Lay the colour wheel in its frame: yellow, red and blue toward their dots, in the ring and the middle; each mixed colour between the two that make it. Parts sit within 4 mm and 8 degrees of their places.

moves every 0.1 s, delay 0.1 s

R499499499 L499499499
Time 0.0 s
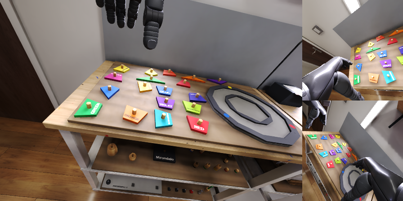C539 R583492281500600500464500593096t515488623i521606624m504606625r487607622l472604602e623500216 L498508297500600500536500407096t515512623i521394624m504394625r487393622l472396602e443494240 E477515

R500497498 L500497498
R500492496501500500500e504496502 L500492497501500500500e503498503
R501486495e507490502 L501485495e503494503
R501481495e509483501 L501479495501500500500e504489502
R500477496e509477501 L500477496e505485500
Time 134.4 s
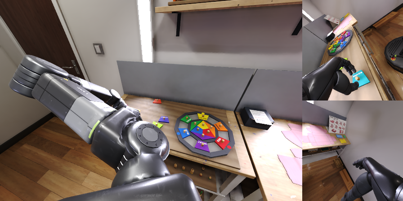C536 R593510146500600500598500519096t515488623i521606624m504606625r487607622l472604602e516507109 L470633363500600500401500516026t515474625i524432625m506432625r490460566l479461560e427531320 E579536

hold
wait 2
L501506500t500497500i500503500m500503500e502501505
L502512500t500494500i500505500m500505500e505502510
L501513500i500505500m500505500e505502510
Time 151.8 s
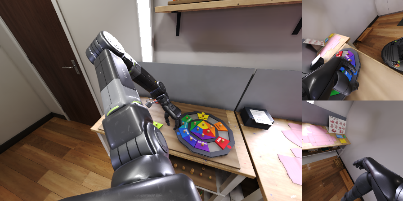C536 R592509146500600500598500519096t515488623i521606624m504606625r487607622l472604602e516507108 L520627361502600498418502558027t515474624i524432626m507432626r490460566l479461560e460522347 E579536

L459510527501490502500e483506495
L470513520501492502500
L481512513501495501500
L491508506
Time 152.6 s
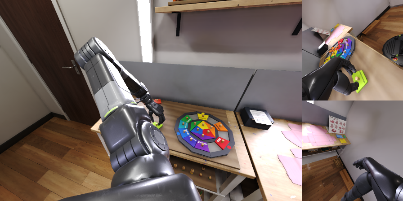C536 R593510146500600500598500519096t515488623i521606624m504606625r487607622l472604602e516508108 L503633372500600500411500546027t515474624i524432626m507432626r490460566l479461560e455526347 E579536

hold
L501505500t500497500i500504500m500504500
L501511500t500495500i500507500m500506500
L501512499t500495500m500506500
L501508499t500495500i499507500m500506500
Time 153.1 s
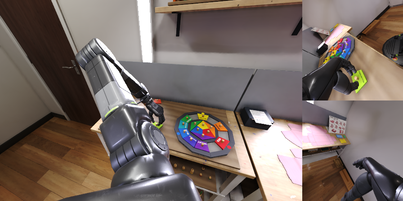C536 R593510146500600500598500519096t515488623i521606624m504606625r487607622l472604602e516508108 L503636372500600500411500546019t515471624i524437626m507437626r490460566l479461560e456528348 E579536

Lt500496500i500507500m500506500
Lt500496500i500507500m500506500
Lt500495500i500507499m500506499
Lt500495500i500506499m500506499
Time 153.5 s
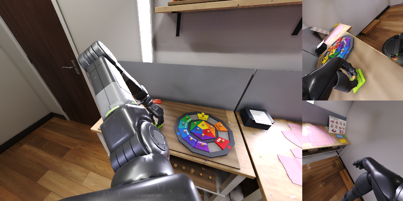C536 R593510146500600500598500519096t515488623i521606624m504606625r487607622l472604602e516508108 L503638372500600500411500546007t515466625i524445626m507444626r490460566l479461560e456529348 E579536

Lt500497499i499503499m499502499
L501498500r500500498l500500498
L501493500i499501499
L502486500m500501499r500499498l500500498
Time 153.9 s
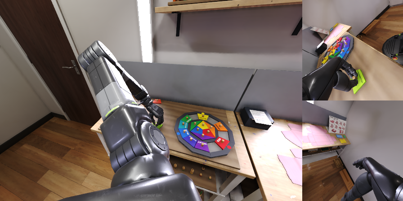C536 R593510146500600500598500519096t515488623i521606624m504606625r487607622l472604602e516508108 L503637372500600500411500546005t515466625i524447626m506445626r490460565l479461559e456528348 E579536

L506478501500498500500
L513474502500496500500
L524476505501493500500
L536484507502490499500
